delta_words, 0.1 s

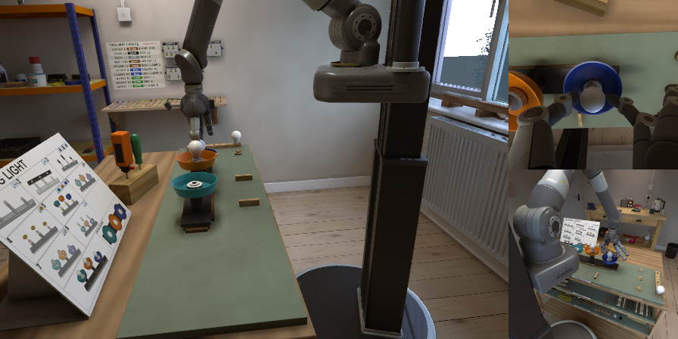R -205 327 1139, 0 100 0, -2 0 100, 49, tips 0 -38 176, 30 122 159, 0 35 178, -30 120 162. Base. Camera 476, -1 35 94, 100 3 0

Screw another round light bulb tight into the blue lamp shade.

R near 1 ccw 27 open 1t500499500i500502498m500499500r500504496 B500500500
